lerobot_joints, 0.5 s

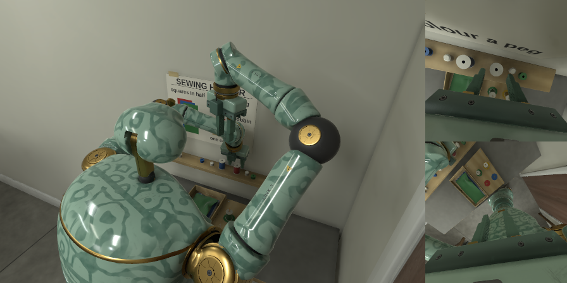R joints 145 14 -87 89 -88 130 -137, 316 -18 1354, 0 0 -100, -13 -99 0, 30. L joints 109 23 -111 88 108 -87 110, 576 129 1032, 32 11 -94, 31 -95 -1, 47. Torso joints 359. Base. Camera -196 -446 1749, 62 58 -53, 68 -73 1
{"right_j1.pos": 145.5, "right_j2.pos": 13.9, "right_j3.pos": -87.4, "right_j4.pos": 88.8, "right_j5.pos": -87.9, "right_j6.pos": 129.6, "right_j7.pos": -137.2, "right_grip.pos": 27, "left_j1.pos": 108.9, "left_j2.pos": 22.9, "left_j3.pos": -110.5, "left_j4.pos": 88.0, "left_j5.pos": 107.7, "left_j6.pos": -86.8, "left_j7.pos": 110.3, "left_grip.pos": 43, "t1.pos": 358.7, "forward.pos": 0.0, "left.pos": 0.0, "turn_left.pos": 0.0}

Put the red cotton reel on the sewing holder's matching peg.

{"right_j1.pos": 145.5, "right_j2.pos": 13.9, "right_j3.pos": -87.5, "right_j4.pos": 88.7, "right_j5.pos": -87.9, "right_j6.pos": 129.6, "right_j7.pos": -137.2, "right_grip.pos": 27, "left_j1.pos": 108.3, "left_j2.pos": 22.9, "left_j3.pos": -110.6, "left_j4.pos": 87.4, "left_j5.pos": 106.9, "left_j6.pos": -86.3, "left_j7.pos": 109.8, "left_grip.pos": 43, "t1.pos": 358.7, "forward.pos": 0.1, "left.pos": 0.0, "turn_left.pos": 0.0}
